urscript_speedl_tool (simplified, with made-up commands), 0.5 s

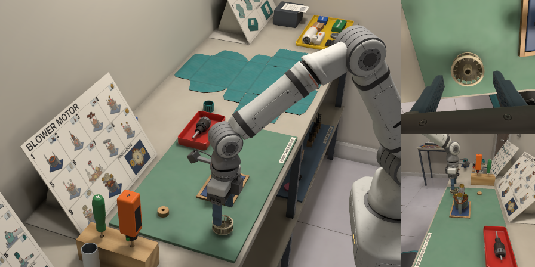R 56 991 1132, 0 100 0, 41 0 91, 70. Camera 1067, 0 55 83, 100 0 0

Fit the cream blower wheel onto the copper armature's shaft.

speedl(in_tool([-0.001, 0.000, 0.033, 0.00, 0.00, -0.02]), a=5)
rq_move(93)
